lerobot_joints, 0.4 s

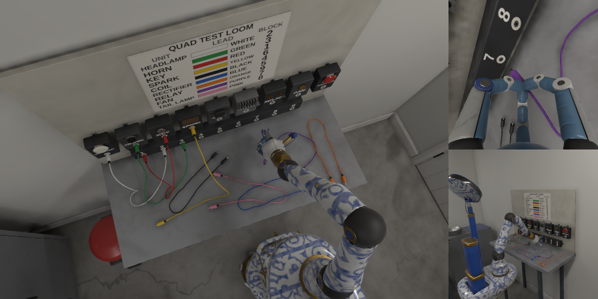R joints 16 20 24 122 -125 15 -55, 622 25 70, 74 -3 -67, -67 1 -74, 0, tips 0 -6 131, 8 4 134, -8 3 134. Torso joints 476. Base. Camera 256 315 1225, 30 -10 -95, -31 -95 0
{"j1.pos": 16.0, "j2.pos": 20.2, "j3.pos": 24.0, "j4.pos": 121.5, "j5.pos": -124.7, "j6.pos": 14.7, "j7.pos": -55.5, "grip.pos": 0, "thumb_x.pos": 0.0, "thumb_y.pos": -6.1, "thumb_z.pos": 131.3, "index_x.pos": 8.1, "index_y.pos": 3.5, "index_z.pos": 133.9, "middle_x.pos": -8.1, "middle_y.pos": 3.3, "middle_z.pos": 134.0, "t1.pos": 476.5, "forward.pos": 0.0, "left.pos": 0.0, "turn_left.pos": 0.0}

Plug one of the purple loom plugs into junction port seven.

{"j1.pos": 15.9, "j2.pos": 24.9, "j3.pos": 23.5, "j4.pos": 116.1, "j5.pos": -127.2, "j6.pos": 13.8, "j7.pos": -55.9, "grip.pos": 11, "thumb_x.pos": 0.0, "thumb_y.pos": 8.9, "thumb_z.pos": 118.6, "index_x.pos": -16.4, "index_y.pos": -9.5, "index_z.pos": 108.9, "middle_x.pos": 16.3, "middle_y.pos": -9.2, "middle_z.pos": 109.0, "t1.pos": 476.5, "forward.pos": 0.0, "left.pos": -0.1, "turn_left.pos": 0.0}
